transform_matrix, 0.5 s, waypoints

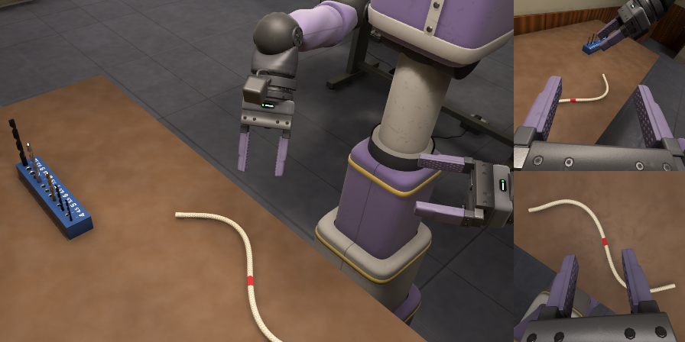R 354 -20 1085, 45 37 -81, 64 -77 0, 41. L 254 172 1128, 54 -84 -7, -82 -54 18, 68. Camera 734 358 1533, -53 -54 -65, -74 67 6
right matrix: 0.624 0.642 0.445 0.354 0.523 -0.766 0.372 -0.020 0.580 0.001 -0.814 1.085; gripper: 0.041
left matrix: 0.191 -0.819 0.542 0.254 0.041 -0.545 -0.838 0.172 0.981 0.182 -0.070 1.128; gripper: 0.068

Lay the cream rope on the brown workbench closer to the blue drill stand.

right matrix: 0.624 0.642 0.445 0.354 0.523 -0.766 0.372 -0.019 0.580 0.001 -0.814 0.960
left matrix: 0.190 -0.819 0.542 0.254 0.040 -0.545 -0.838 0.172 0.981 0.181 -0.071 1.003
